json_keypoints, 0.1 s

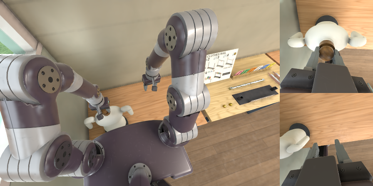R 362 -181 443, 3 0 -100, 2 -100 0, 48. L 297 123 407, 0 0 -100, -13 -99 0, 40. Base. Camera 6 -17 1047, 48 -13 -87, -27 -96 0
{"right": {"points": [358.5, -181.1, 563.3, 361.5, -146.8, 443.4, 362.9, -215.0, 443.3]}, "left": {"points": [297.4, 123.2, 527.3, 293.3, 93.6, 407.3, 301.1, 152.7, 407.2]}, "base": [0.0, 0.0, 0.000]}

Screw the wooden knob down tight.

{"right": {"points": [358.5, -181.4, 563.2, 361.4, -147.1, 443.3, 362.8, -215.4, 443.2]}, "left": {"points": [298.4, 122.4, 527.6, 294.0, 97.8, 407.6, 302.1, 146.7, 407.5]}, "base": [-0.2, -0.1, 0.000]}
